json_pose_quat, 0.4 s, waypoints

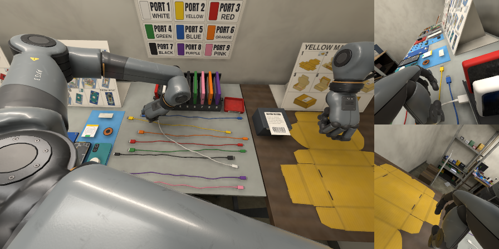R 485 -345 166, 3 -8 -100, -98 -21 -1, 13, tips 17 26 108, 26 67 109, 6 44 75, -13 40 67. L 435 282 43, 16 14 -98, 56 -83 -3, 11, tips 17 -27 108, 26 -65 109, 6 -44 75, -13 -40 66. Base. Head 18 58. Camera 116 21 571, 51 17 -84, 31 -95 0
{"right": {"position": [0.485, -0.345, 0.166], "rotation": [0.024, 0.776, -0.629, 0.038], "gripper": 0.013, "thumb": [0.017, 0.026, 0.108], "index": [0.026, 0.067, 0.109], "middle": [0.006, 0.044, 0.075], "ring": [-0.013, 0.040, 0.067]}, "left": {"position": [0.435, 0.282, 0.043], "rotation": [0.045, -0.952, -0.287, -0.099], "gripper": 0.011, "thumb": [0.017, -0.027, 0.108], "index": [0.026, -0.065, 0.109], "middle": [0.006, -0.044, 0.075], "ring": [-0.013, -0.040, 0.066]}, "base": [0.000, 0.000, 0.000], "head": [0.318, 1.005]}

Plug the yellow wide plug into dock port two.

{"right": {"thumb": [0.017, 0.026, 0.107]}, "left": {"position": [0.405, 0.296, 0.059], "rotation": [0.068, -0.876, -0.470, -0.085], "index": [0.025, -0.065, 0.109], "middle": [0.006, -0.044, 0.074], "ring": [-0.013, -0.040, 0.067]}, "head": [0.319, 1.005]}
